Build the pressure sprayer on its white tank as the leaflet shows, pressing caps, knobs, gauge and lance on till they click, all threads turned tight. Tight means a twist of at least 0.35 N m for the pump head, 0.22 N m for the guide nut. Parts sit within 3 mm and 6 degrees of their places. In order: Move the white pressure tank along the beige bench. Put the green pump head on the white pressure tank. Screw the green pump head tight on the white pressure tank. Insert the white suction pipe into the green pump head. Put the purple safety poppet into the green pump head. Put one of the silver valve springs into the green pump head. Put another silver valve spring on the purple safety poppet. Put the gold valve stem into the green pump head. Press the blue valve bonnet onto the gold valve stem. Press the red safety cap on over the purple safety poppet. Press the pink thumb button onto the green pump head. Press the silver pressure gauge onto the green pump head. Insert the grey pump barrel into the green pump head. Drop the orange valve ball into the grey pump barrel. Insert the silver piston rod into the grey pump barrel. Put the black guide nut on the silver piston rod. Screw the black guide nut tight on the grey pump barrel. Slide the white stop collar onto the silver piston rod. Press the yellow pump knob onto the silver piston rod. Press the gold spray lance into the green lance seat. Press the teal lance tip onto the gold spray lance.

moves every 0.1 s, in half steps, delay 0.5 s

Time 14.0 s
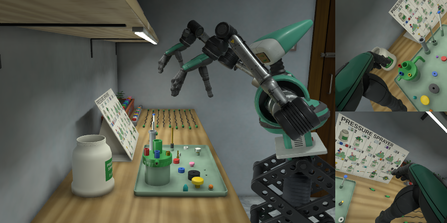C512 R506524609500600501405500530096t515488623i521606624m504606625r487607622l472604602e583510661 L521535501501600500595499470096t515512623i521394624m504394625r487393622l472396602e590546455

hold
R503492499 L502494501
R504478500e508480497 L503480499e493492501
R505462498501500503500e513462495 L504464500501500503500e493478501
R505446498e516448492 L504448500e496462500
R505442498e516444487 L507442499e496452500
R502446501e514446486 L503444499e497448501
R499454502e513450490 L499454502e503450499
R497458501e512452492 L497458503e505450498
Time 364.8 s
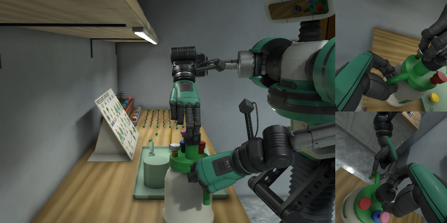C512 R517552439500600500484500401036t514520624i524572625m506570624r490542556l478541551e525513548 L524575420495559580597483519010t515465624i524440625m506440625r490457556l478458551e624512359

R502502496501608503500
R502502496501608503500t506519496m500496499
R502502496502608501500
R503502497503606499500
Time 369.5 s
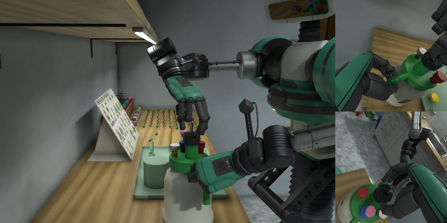C512 R517549439501600500573499432050t515514624i524579625m506579625r490541566l478539560e526517528 L523575420494559580597483519011t515465624i524440625m506440625r490457556l478458551e624512359

hold
Rt500505500i500495500m500495500
Rt500511500i500489500m500490500
Rt500512500i500488500m500488500
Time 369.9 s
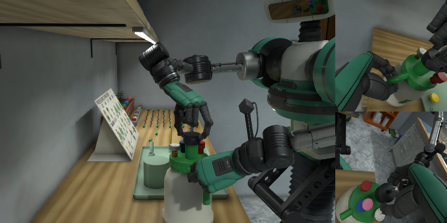C512 R517552439501600499584499446050t515514624i524579625m506579625r490541566l478539560e527518525 L523575420494559580597483519010t515465624i524440625m506440625r490457556l478458551e624512359

Rt500501500i500499500m500496501
R500500500t501506498i499497498m500501499l501500499
R500502500t501513497i498494498m500499498r500500497l501500497
R500502500
Rt501512498i499492499m500496499r500500497l501500497
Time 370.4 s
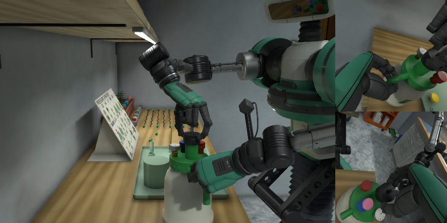C512 R517552439500600499584499445039t515519625i524574626m506572625r490541566l478539560e527517525 L523575420494559580597483519010t515465624i524440625m506440625r490457556l478458551e624512359

R500502500r500500497l501501497
hold
Rr500500497l500500498
Rt502514498i499491499m500496499l500500498
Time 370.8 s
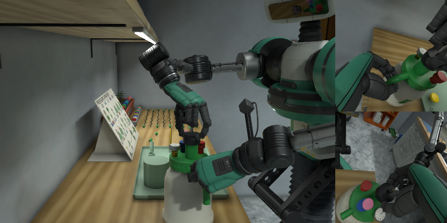C512 R517552439500600499584499445038t515520624i524574625m506572625r490541564l479539558e527518525 L523575420494559580597483519010t515465624i524440625m506440625r490457556l478458551e624512359

R500502500502518501500t502515497i498490498m500495498r500501497l500500498
R500502500502558501500t502517497i498489498m500494499l500501498
R499504502502592501500
R501502503500606500500r499501498l500501499
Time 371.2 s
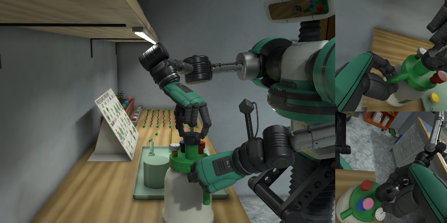C512 R517552439500600499584499445038t515520624i524574625m506571625r490541561l479540554e527518525 L524575420494559580597483519010t515465624i524440625m506440626r490457556l478458551e624512359

R501502503500608500500l500501499
R502502501500608500500
R503502499500608500500
R503502499500608500500
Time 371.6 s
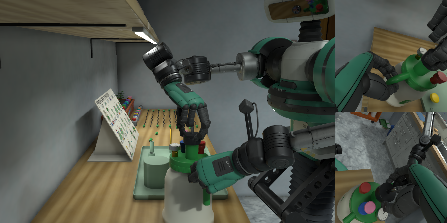C512 R517552439500600500561500421037t515520624i524573625m506570625r490541557l479540552e526519534 L523575420494559580597483519010t515465624i524440625m506440626r490457556l478458551e624512359

R503500497500608500500
R502502496500610500500
R502502496502610501500
R502500496502608501500t505519496i499492499m500497499r500501500
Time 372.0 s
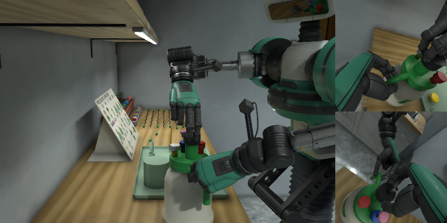C512 R516552439500600500501500400037t515519624i524573625m506570625r490542556l478541551e525517545 L523575420494559580597483519010t515465624i524440625m506440626r490457556l478458551e624512359

R502502496502608501500
R502502496502608501500 Lt506469485m499516492
R502502496502608501500
R502502496502608501500
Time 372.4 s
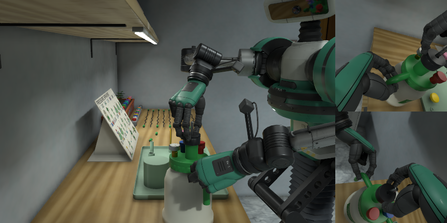C512 R517552439501600500426501433037t513519624i524572625m506570625r490542556l478541551e525509542 L523575420494559580597483519010t515465624i524440625m506440626r490457556l478458551e624512359

R503502499502590501500
R503500499502552501500t505517496i499492498m500494498
R503500499502518501500
R500500500
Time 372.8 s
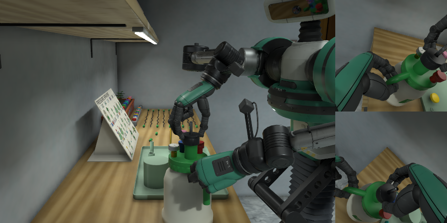C512 R517552439501600499400501491037t513520624i524572626m506571625r490543556l478541551e526507530 L523575420494559580597483520010t515465624i524439626m506440625r490457556l478458551e624512359

hold
Re501492498
Rt503513498i499492499m500494499 Lt504475489i498514495m499513494
Rt501505500i500497500m500498500 Lt501490497i499505498m500505498
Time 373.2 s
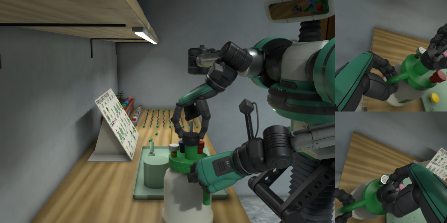C512 R517552439501600500409501541036t514521624i524573625m506572625r490543556l478541551e530510514 L523575420494559580597483520010t516465624i524439626m506440625r490457556l478458551e624512359

Rt500499500i500501500m500501500 Lt500501500i500499500m500499500
Rt500499500 Lt500501500
Rt501499500i500502500m500502500 Lt500501500i500498500m500498500
Rt501498500i500503500m500502500 Lt500501500i500498500m500498500
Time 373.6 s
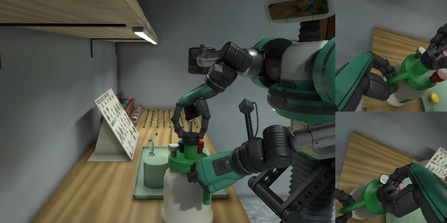C512 R517552439500600500409500541036t515521624i524573625m506572625r490543556l478541551e530508514 L523575420494559580597483520011t516465624i524439626m506440626r490457556l478458551e624512359

Rt501495500i500506500m500505500r500500501l500500501 Lt501503500i500496500m500497500
Rr500499502l500499503 Li500497500
Rt500497500r500498506l501497504 Lt500502500i500499500r500501502l500501501
Rm501502500r500499504l501498505 Li500501500r501504503l500500503
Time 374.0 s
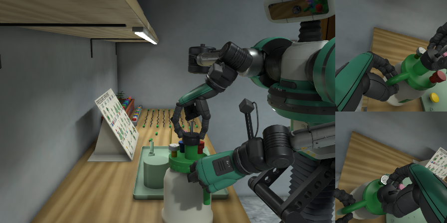C512 R517552439500600500409500541040t514519624i524574626m506574625r490543556l478541551e530508514 L524575420494559580597483519015t515468624i524437626m506438626r490457556l478458551e624512359

R500498500500498500500 Li499501500r500501505l501502505
R500486500500488500500r500500502e497480512 Lr500501503l501501503
R500474500499474502500l500500502e495458522 Lm500500499r500499505l501502503
R499476502499442502500r500500502e490440552 Ll501501503
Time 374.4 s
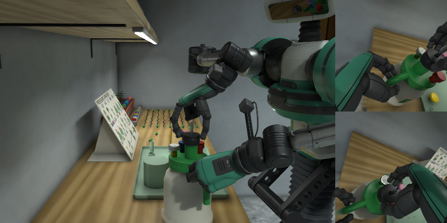C512 R517552439500600500409500541049t515514624i524579626m506578625r490542558l478540553e530508514 L524575420495559580597483519021t516471624i524434626m506435626r490457556l478458551e624512359

R501490503500410500500r500500502l500500502e483456577 Lr500499503
R501498503498392499500r500500502e479490599 Lr500500502l500500502
R501500503498388499500
R499500502498386499500r500499501 Lr500501501l500500501
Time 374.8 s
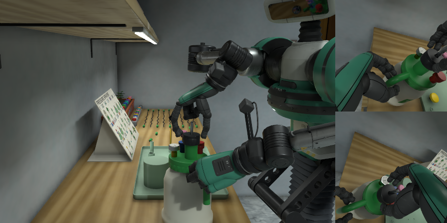C512 R517551439500600500407500536051t515514624i524580626m507580625r490541562l479539557e530507515 L523575420495559580597483519021t515471624i524435626m506435626r490459561l478460556e624512359

R499500502498386499500r500499501 Lr500501501
R500500500498388499500
R500500500498390499500
R498498499498392499500
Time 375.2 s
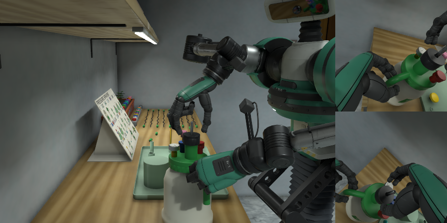C512 R517549439500600500403500475051t515514624i524580626m507580625r490541565l478539559e527499528 L524575420495559580597483519021t515471624i523435626m506435625r490459565l479461559e624512359

R498498499498392499500
R498500499499390497500
R498500499499388497500e500534446
R500500500496386498500e502514427
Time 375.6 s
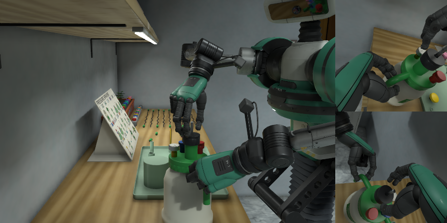C512 R517549439500600501457501410051t515514624i524580626m507580625r490540566l478539559e525508547 L524575420495559580597483519021t515471624i523435626m506435625r490460566l479461560e624512359

R500498500496386498500
R501500498498408499500
R501500498500440500500
R500500500500470500500
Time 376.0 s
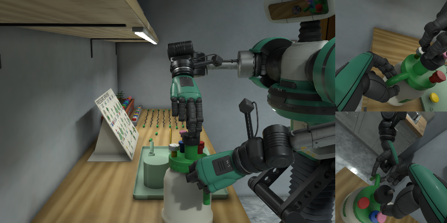C512 R517549439500600501531501405051t515514624i524580626m507580625r490540566l478539559e525516542 L523575420495559580597483519021t515471624i523435626m506435625r490460566l479461560e624512359

R501498503
hold
hold
hold
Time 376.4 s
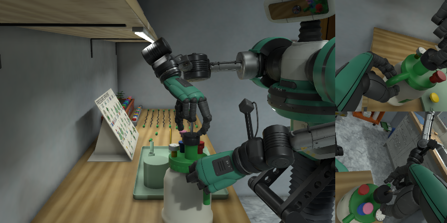C512 R517549439500600500581500442051t515514624i524580626m507580625r490540566l478539559e527516526 L523575420495559580597483519021t515471624i523435626m506435625r490460566l479461560e624512359

hold
Lt500499500i500502500
Lt500496500i500506500m500504500
hold
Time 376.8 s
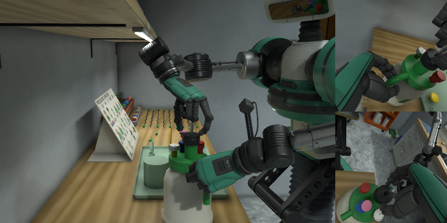C512 R517549439501600500584499446051t515514624i524580626m507580625r490540566l478539559e527516524 L524575420495559580597483519021t515471624i523435626m506435625r490460566l479461560e624512359

Lt499496500i500506499m500504500
Lt499501500i500501499m500505500
Lt500493498i499506498m500503499
Lt502479492i498512496m499508496r500500497l500500498
Lt504468486i497517494m499512493l501500497
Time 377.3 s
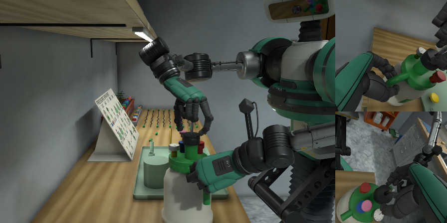C512 R517549439500600500584500446051t515514624i524580626m507580625r490540566l478539559e527516524 L523575420495559580597483519015t516468624i524438626m506438625r490460566l479461560e624512359

Lt504468485i497518493m499513493r500500497
Lt504469486m499513493r500500497l501499497
Lr500500497
Lr500500497l500500498
Lr500500497l500500498
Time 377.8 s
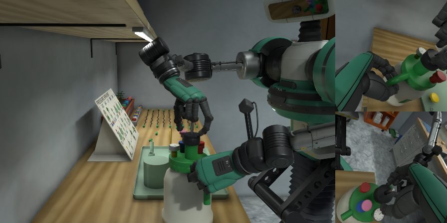C512 R517549439500600500584500446051t515514624i524580626m507580625r490540566l478539559e527516524 L523575420495559580597483519012t515467624i524440625m506440625r490460564l479461558e624512359

hold
Lr500499498l500499498
R502504501501500503500
R504510502
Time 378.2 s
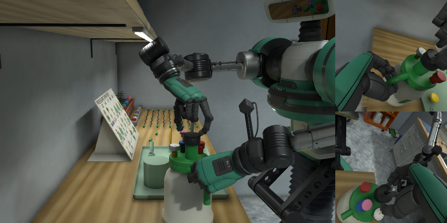C512 R517549439500600500584500446051t515514624i524580626m507580625r490540566l478539559e527516524 L523575420494559580597483519011t515466624i523440625m505441624r490460559l479461554e624512359

R502516501 Lr499499499l500499499
R501518503e498502504
R499512502
Lr500499499
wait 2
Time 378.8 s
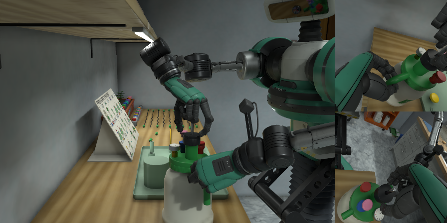C512 R517550439499600500584501446051t515514624i524580626m507580625r490540566l478539559e527516525 L523575420494559580597483519011t515466624i523440625m505441624r491459557l479459552e624512359

Rt500504500i500496500m500497500
Rt500510500i500490500m500491500
Rt500512500i500488500m500488500
Rt500511500i500495500m500488500
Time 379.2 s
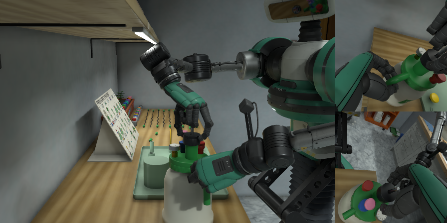C512 R517552439499600500584501446051t515514624i524580626m507580625r490540566l478539559e527516525 L523575420494559580597483519011t515466624i523440625m505441624r490458556l478459551e624512359

R500500500t500503499i499497499m500499499
Rt501510498i499494499m499497498r500500498l501501498
Rt501516496i499491498m499494497r500500497
R499502502t501517496r500500497l501501497
Rt501518496i498488498m500491498r500500497
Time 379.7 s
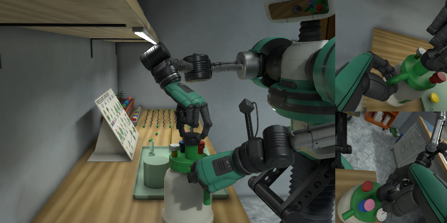C512 R517552439499600500584501446038t515520625i524573626m507572626r490540566l478539559e527516525 L524575420494559580597483519011t515466624i523440625m505441624r490458556l478459551e624512359

R500502500r500500497l500500498
Rm500490497r500500497l500500498
Ri499488497r500500497l500500498
R500502500500512500500
R499502502500550500500r500501497l500501498
